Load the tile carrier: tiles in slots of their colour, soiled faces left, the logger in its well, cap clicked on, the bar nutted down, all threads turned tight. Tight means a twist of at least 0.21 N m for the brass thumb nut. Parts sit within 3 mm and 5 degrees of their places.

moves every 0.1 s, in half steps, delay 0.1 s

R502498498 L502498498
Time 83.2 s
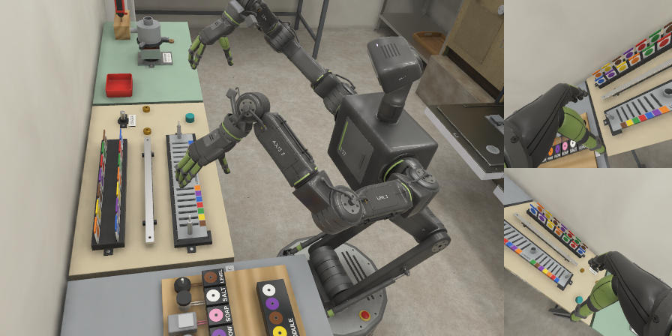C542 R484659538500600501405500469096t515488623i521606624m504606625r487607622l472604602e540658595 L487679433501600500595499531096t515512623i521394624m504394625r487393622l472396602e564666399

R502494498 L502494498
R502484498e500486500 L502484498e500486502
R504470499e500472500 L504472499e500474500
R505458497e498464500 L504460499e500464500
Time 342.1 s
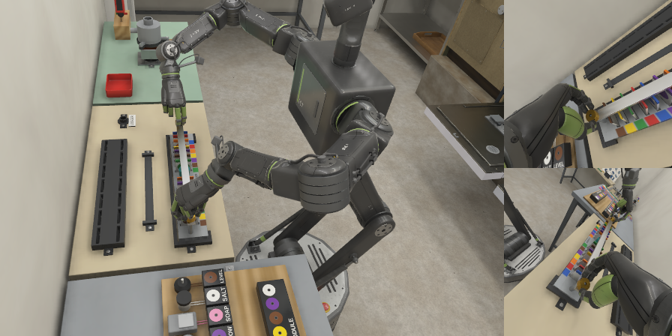C542 R457712534500600501520501402021t515529624i524565625m507565626r490543556l478542551e497643608 L479713429501600500598499521021t514471624i524435625m506435625r490457556l478458551e547631383

R502500500498562502500 L502498498502562502500t499492498i499504499m500505499
R504498501500544502500 L502498498502544502500t499492498e525508487
R504498501500524502500t502509498i499495499m499494498 L502498498502524502500
Ri499494498 Lt499493498i500503499
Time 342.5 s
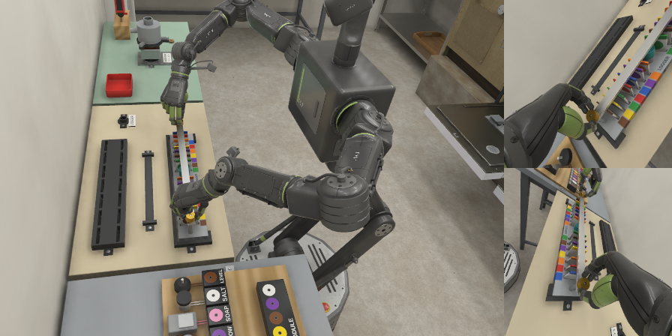C542 R457712534499600500478500402021t516529623i524565625m506565626r490543556l478542551e505641615 L479713429500600500598500479021t514471624i524435625m506435625r490457556l478458551e556636377

Rt502510498 Lm500503498
R502498500t502509498
Rt501507498i499496499m500496498 Lt499496499i499502499m500502499
Rt500502500i500498500m500498500 Lt500499500i500501500m500501500
R502496500t500499500i500501500m500501500 L502496500t500501500i500499500m500499500
R502496500500496500500t500497500i500503500m500503500 L502496500500496500500t500503500i500497500m500497500
R502496500500488500500t500495500i500505500m500505500 L502496500500490500500t500505500i500495500m500495500
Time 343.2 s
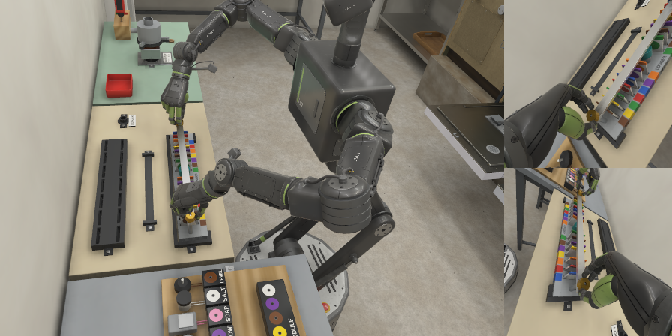C542 R457712535499600500477500403022t516528624i524565625m506565626r490543556l478542551e505641615 L479712429500600500598500478023t515472624i524434625m506434625r490457556l478458551e557636376

R502496500500470500500 L504496501500472500500t500505500i500495500m500494500r500502503l500502504
R502498500502450500500t500498500i500503500m500504500r500499502l500499501 L504498501500450498500m500496500r500502506l500501503
R502500500502424500500t500499500r500497503l501497503 L502500500500424498500r500501504l501502506
R502498498500404500500t500499500i500501500r500499505l501498505 L500500502500404500500t501501500r500500502l500500503
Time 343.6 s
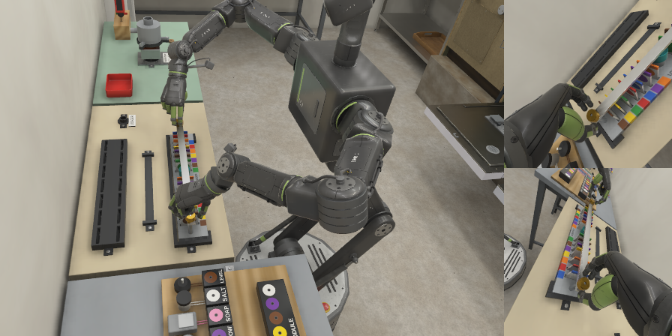C542 R458712535499600500500500400032t515524624i524570625m506570626r490543556l478541551e503642613 L480712429501600500600499500034t514477624i524429625m506428625r490459559l478460554e555637377

R500498498500394500500i500501500r500499503 L500498502500394502500r500500502l500500503e417502549
R500498498500390502500t500499501m501500500r500500502l500500502 L500498502500390500500l500500502
R502498498500390502500r500500502l500500502 L502498500500390500500r500500502
R504498499502390500500t500499500r500500502 L504498501500388500500r500500502e426514565
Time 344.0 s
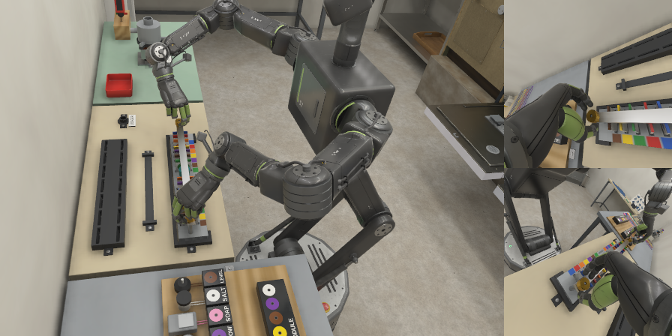C542 R457712534499600499570500429034t515523624i524572625m506572626r490541561l479539556e490644599 L479712429500600501572499570035t515478624i524428625m506428625r490459562l478460558e538639386

R504498499504388501500r500500502 L504498501500388498500r500500502l501500501e433498570
R502498500504388503500r500500502l501500502 L504500501500390498500r500500502e443472574
R502498500502388502500r500500502 L504498501500390498500e454470568
R502498500502388500500r500500502l500500502 L502496500500388500500r500501501l500501501
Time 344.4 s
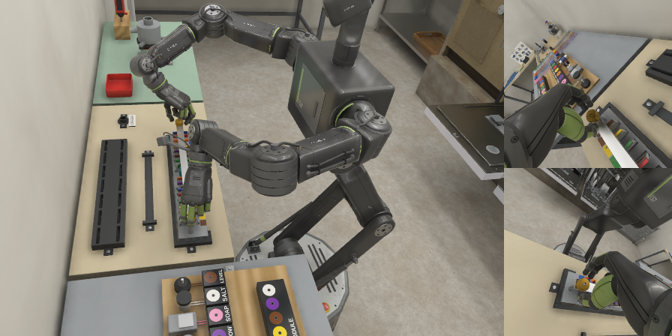C542 R457712534500600499600501505035t515522624i524572625m507572626r490541564l478539558e481644582 L479713429500600501495499600035t515478624i524428625m506428625r490459565l479460559e524638401

R504498501502390502500l500500501e489476455 L502498500500388500500r500501501
R502498498502390502500r500499501e495462464 L502500498500390498500
R502496498502390502500 L502498498500390500500
R504496499502390500500e503472495 L502498498500390500500
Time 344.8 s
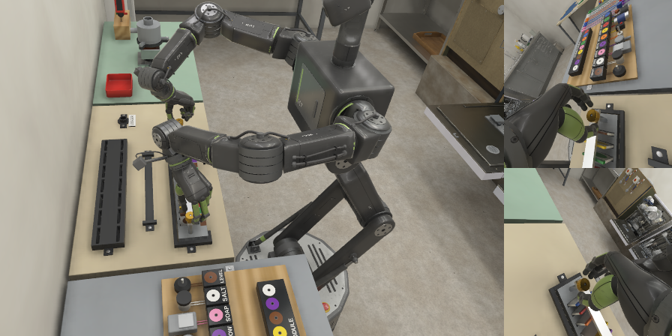C542 R457712534500600499562501578035t515522624i524572625m507572626r490541566l479539559e479639573 L479712430500600501422500562035t515478624i524428625m506428625r490460566l479461560e519641408

R504498501502390500500 L502498498502390500500
R502498500500390500500 L502498498502390502500
R502498498500390500500 L502498498500390502500
R504498499500390502500 L504498499500390500500
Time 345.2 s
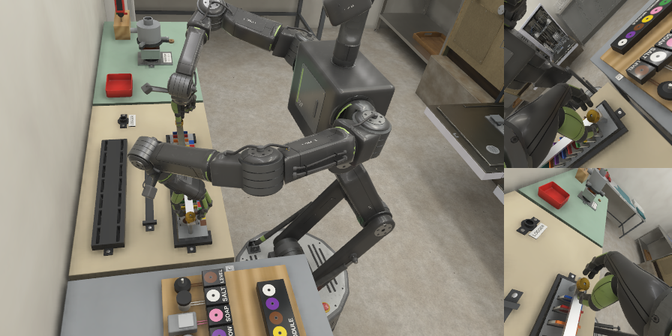C542 R457712535500600500483500598035t515522624i524572625m507572626r490540566l479539559e481633576 L479712430500600501402500482035t515478624i524428625m506428625r490460566l479461560e521646404

R504498501500390502500 L504498499500390500500
R502498500500390500500e538510585 L502498498500390500500
R502496500502390500500e549532601 L502498498502390502500
R502496502500390502500 L502498500502390502500
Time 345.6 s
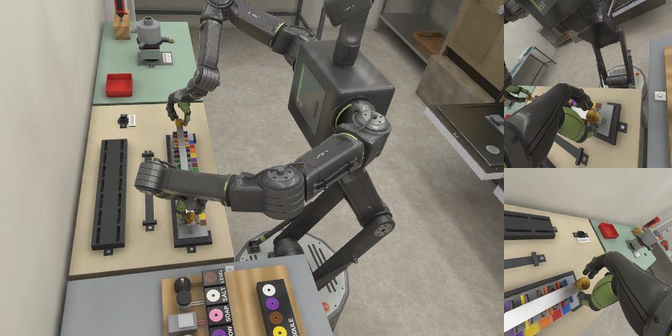C542 R458712534500600500415500552035t515522624i524572625m507572626r490540566l479539559e487632591 L479712429500600500448500414035t515478624i524428625m506428625r490460566l479461560e532648391

R502498502500394502500 L504496501500394502500
R502498502500398502500 L504498501500400502500e574474457
R500498502500414502500 L504498501502414502500
R498498502498434502500e539530538 L504498501502432502500
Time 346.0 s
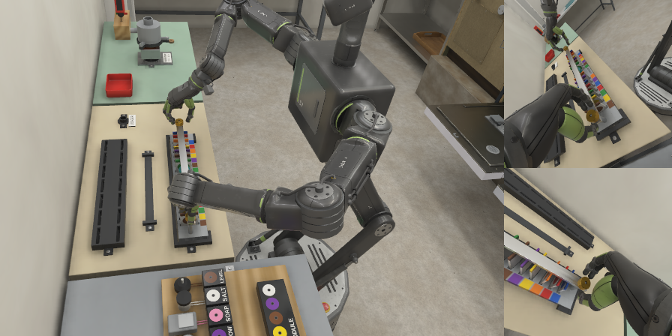C542 R458712534500600501404500474035t515522624i524572625m507572626r490540566l479539559e501638611 L479712429500600500526500404035t515478624i524428625m506428625r490460566l479461560e549644379

R496498501498456500500 L502498502502456500500
R497498504500476500500e513518515 L502498502502478500500
L502498500500490500500
hold
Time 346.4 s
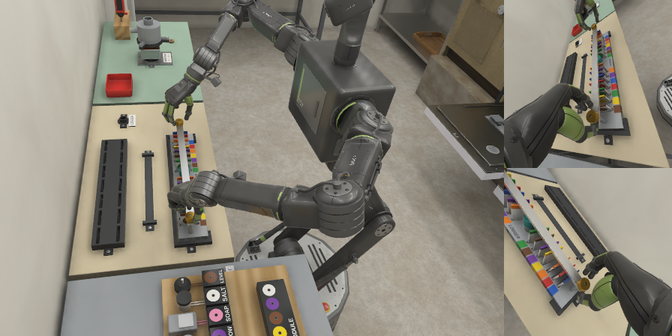C542 R458712534499600500419500441035t515522624i524572625m507572626r490540566l479539559e507642617 L479712429500600501559501419035t515478624i524428625m506428625r490460566l479461560e555640377

hold
hold
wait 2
Rt500504500i500495500m500494500 L502498498500502500500t500496500i500504500m500505500
R502500498500502500500 L502500498500504500500
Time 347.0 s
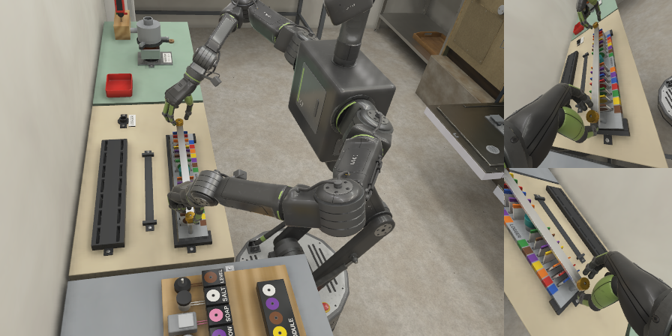C542 R458712535499600500420500441035t515522624i524572625m507572626r490540566l479539559e508643617 L479712429500600501560501420035t515478624i524428625m506428625r490460566l479461560e555639377

R502498498500504500500t500504500i500495500m500494499 L502500498500506500500i500504500m500505500
R502498498500506500500t500504500i500497500 Lt500497500i500504500m500504500
Rm500499500 L502498500500504500500t500497500
R504498501500506500500t500501500m500498500 L502498500500508500500i499500500m500502499l500500499
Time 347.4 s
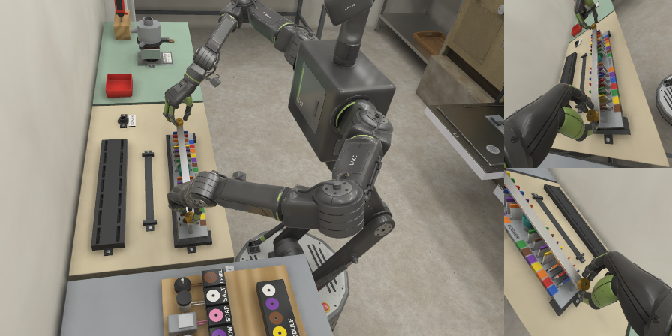C542 R458712534499600500418500443025t515526624i524566625m507566625r490540566l479539559e507643617 L479712429500600501558501418026t515474624i524433625m506433625r490460566l479461560e555640377

R504496501500520500500t500507498i499496499m499495498r500501498l500500498 L502498500500520500500t501490497i499504499m500505498r500500498l501499498
R504498499500536500500t501512497i499493498m499492497r500500497l501500497 L502498498500534500500t501486496i499506498m500507497r500500497l501500497
R502500498500554500500t501510497i499494498m499493497r500500497 L502498498500554500500r500500497l501500497
R502498500500572500500i499493499m500492498r500500497l501501497 L502498500498572500500t500488497i499508498m500508497r500500497
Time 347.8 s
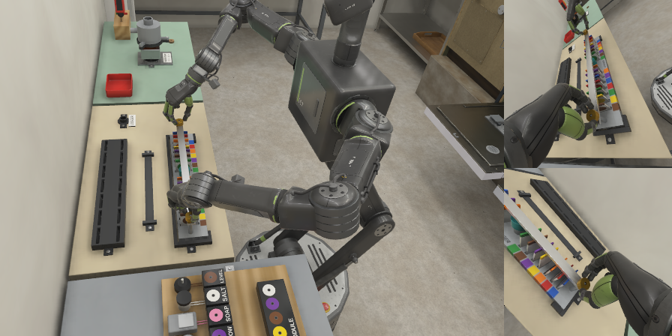C542 R458712534500600500410500456021t515529624i524565625m506566625r490540564l479539558e505643616 L479712429500600501545500410021t516470623i524434625m506435625r490460564l479461558e553642377

R502498500500590500500t501510497i499493498m500492497r500500497e439488439 L502500500498590500500t500489497r500500497l501500497
R502500500500604500500t501511497r500500497l500500498 L502500500500604500500r500500497
R504500501500610498500r500500497l500500498 L504500501500610500500m500507498r500500497l500500498
R504498501500612498500 L504500501500610500500t500488497r500500497l500500498
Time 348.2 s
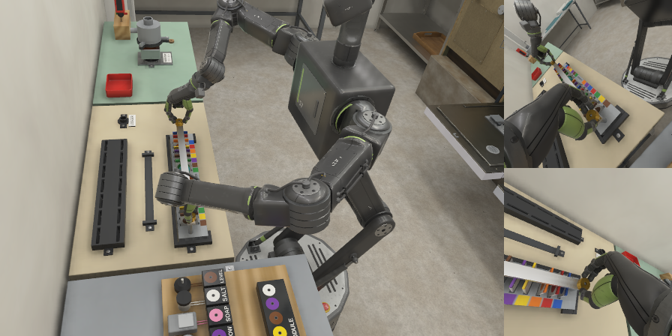C542 R457712534499600500402499520020t515529623i524564625m506565625r490540560l479540555e493642603 L479712429500600500480500402020t516470624i524435625m506435625r491460561l480461555e539647385

R504500501500612500500r500501497l500501498e449498408 L504500501500612500500t500486496l500499498
R504500499500610500500e461472411 L504500501498612500500r499499498
R504498501500610498500e472464417 L504500501498610502500t500488497i499506499l500499499
R504498501500612498500m500493498r499501499l500501499e481474431 L504500501498610502500t499489497i499505499m500506498r500499499l500499499e460470557
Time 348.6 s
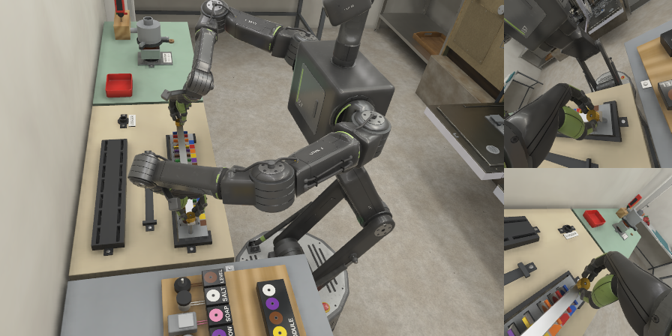C542 R457712534499600500450500586020t515529623i524564625m506565625r490541557l479541552e482640584 L479712429500600501414501450020t516470624i524435625m506436625r490460558l479460552e524648399

R504498501500612498500e486486446 L504500501498612502500t499490497m500505498r500499499l500499499e470458551
R504498501500610500500 L504500501496612499500t499490498i500504499r500498499e482454541
R504500501500610500500r500502499 L504500501498612500500t499491498m500504499l500499499
R504500501498610500500t500510498 L504500501498612502500t499492498i500503499
